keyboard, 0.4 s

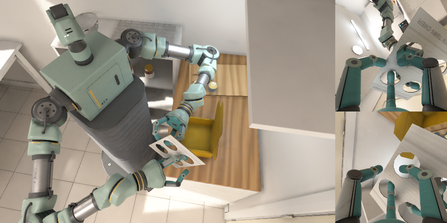R 36 722 189, 85 32 41, -32 -30 90, 44, tips 0 -30 146, 26 15 147, -26 15 147. L -36 676 248, -53 -9 -84, 2 99 -11, 28, tips 0 23 133, 17 -10 133, -19 -12 133. Base. Camera 1099, -2 87 49, 100 2 0

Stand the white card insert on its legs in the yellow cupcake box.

R> d1 r1 w1 x8 thumb 0 4 0 index -4 -2 0 middle 5 -3 0 L> x15
